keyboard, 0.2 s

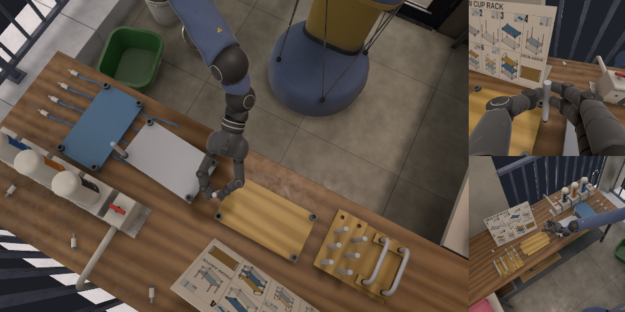R -53 946 178, -25 54 -81, -95 1 30, 6, tips 0 -16 175, 15 13 177, -15 14 177. Base. Camera 1112, 0 96 28, 100 0 0

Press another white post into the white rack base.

> a44 f4 w7 k7 e2 j2 x6
